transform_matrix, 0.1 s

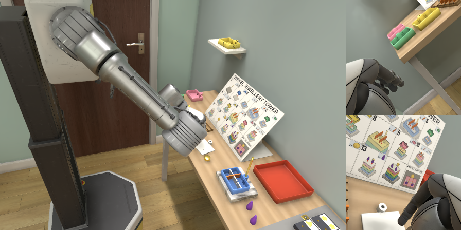R 515 -183 880, 12 -8 -99, 84 -52 14, 3, tips 16 36 134, 17 64 136, 7 47 80, -11 44 71. L 245 310 833, 13 5 -99, -99 5 -13, 104, tips 9 10 133, 25 -112 135, 7 -113 135, -11 -113 131. Base. Camera 101 -895 1550, 31 75 -58, 94 -33 6
right matrix: 0.528 0.841 0.117 0.515 0.849 -0.522 -0.078 -0.183 -0.004 0.141 -0.990 0.880; gripper: 0.003; thumb: 0.016 0.036 0.134; index: 0.017 0.064 0.136; middle: 0.007 0.047 0.080; ring: -0.011 0.044 0.071
left matrix: -0.043 -0.991 0.130 0.245 -0.997 0.050 0.050 0.310 -0.056 -0.128 -0.990 0.833; gripper: 0.104; thumb: 0.009 0.010 0.133; index: 0.025 -0.112 0.135; middle: 0.007 -0.113 0.135; ring: -0.011 -0.113 0.131
base: 0.000 0.000 0.000

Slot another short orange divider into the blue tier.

right matrix: 0.380 0.917 0.121 0.510 0.925 -0.377 -0.052 -0.146 -0.003 0.131 -0.991 0.878; ring: -0.011 0.043 0.070
left matrix: -0.043 -0.991 0.130 0.245 -0.998 0.050 0.049 0.310 -0.055 -0.128 -0.990 0.833
